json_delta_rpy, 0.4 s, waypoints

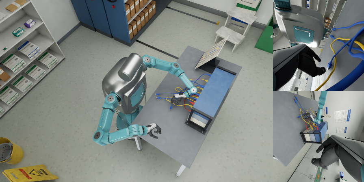R 515 -270 1190, 65 0 -76, 1 100 1, 14, tips 15 26 124, 15 68 126, 6 44 74. L 429 172 862, -5 -65 -76, 85 37 -37, 14, tips 16 -27 124, 16 -67 126, 6 -44 74. Base. Camera 734 -658 2526, -36 39 -85, 82 57 -9

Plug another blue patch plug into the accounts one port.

{"right": {"position": {"x": 0.1, "y": -0.1, "z": -0.2}, "thumb": {"thumb_x": 0.3, "thumb_y": 0.3, "thumb_z": 0.0}, "index": {"index_x": 0.1, "index_y": -0.2, "index_z": -0.4}, "middle": {"middle_x": 0.0, "middle_y": 0.1, "middle_z": 0.2}}, "left": {"position": {"x": -1.4, "y": -0.1, "z": 14.3}, "rotation": {"roll": 0.1, "pitch": -1.3, "yaw": 3.0}, "thumb": {"thumb_x": -0.2, "thumb_y": 0.0, "thumb_z": -0.1}, "index": {"index_x": -0.1, "index_y": 0.3, "index_z": 0.0}, "middle": {"middle_x": -0.1, "middle_y": -0.1, "middle_z": -0.4}}, "base": {"forward": 0.1, "left": 0.0, "turn_left": 0.0}}
